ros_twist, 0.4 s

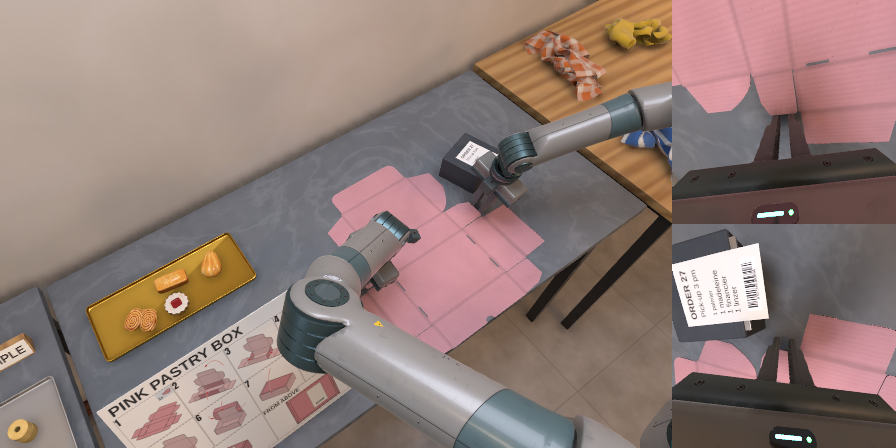R 673 -201 16, 19 -4 -98, -98 -5 -19, 15. L 669 196 18, 20 12 -97, -98 3 -19, 15. Base. Camera 244 514 1057, 47 -30 -83, -56 -83 -2

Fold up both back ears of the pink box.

right_twist: {linear: {x: -0.002, y: 0.019, z: 0.060}, angular: {x: 0.02, y: 0.00, z: -0.10}}
right_gripper: {position: 0.015}
left_twist: {linear: {x: -0.003, y: -0.017, z: 0.065}, angular: {x: 0.01, y: 0.01, z: 0.10}}
left_gripper: {position: 0.015}
cmd_vel: {linear: {x: 0.000, y: 0.000}, angular: {z: 0.000}}
